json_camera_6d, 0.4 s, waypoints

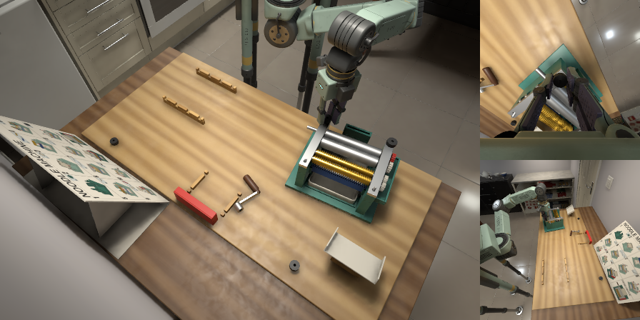R 230 -115 832, 4 55 83, 94 -31 16, 24. Base. Camera 795, -3 -55 -83
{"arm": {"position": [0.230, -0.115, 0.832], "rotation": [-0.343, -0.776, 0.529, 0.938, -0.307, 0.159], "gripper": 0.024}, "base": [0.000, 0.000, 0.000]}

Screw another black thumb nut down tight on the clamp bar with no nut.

{"arm": {"position": [0.230, -0.115, 0.832], "rotation": [0.462, -0.748, 0.478, 0.886, 0.367, -0.282], "gripper": 0.000}, "base": [0.000, 0.000, 0.000]}
